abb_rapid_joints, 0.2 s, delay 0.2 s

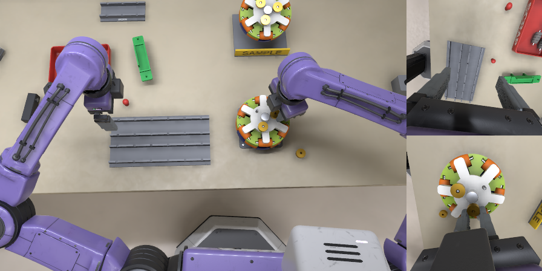R joints 108 27 84 98 -39 -110 -9, 472 -49 99, 0 0 -100, 91 41 0, 24. L joints 115 74 90 107 -19 -144 6, 437 361 177, 0 0 -100, 100 8 0, 94. Torso joints 581. Base. Camera 142 132 963, 29 1 -96, 5 -100 0
T_ROB_R: MoveAbsJ [108.0,27.3,84.3,97.9,-38.6,-110.0,-9.1], vmax, fine, tool0;
T_ROB_R: g_MoveTo 23.9;
T_ROB_L: MoveAbsJ [114.7,74.2,90.1,106.8,-19.1,-143.7,6.4], vmax, fine, tool0;
T_ROB_L: g_MoveTo 94.0;
Set_torso [580.7];
Set_base [0.0,0.0,0.0];

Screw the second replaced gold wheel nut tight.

T_ROB_R: MoveAbsJ [118.3,26.1,73.4,99.8,-35.1,-100.0,36.3], vmax, fine, tool0;
T_ROB_R: g_MoveTo 20.3;
T_ROB_L: MoveAbsJ [114.8,74.1,90.0,106.7,-19.0,-143.9,6.4], vmax, fine, tool0;
Set_base [0.1,0.0,0.0];
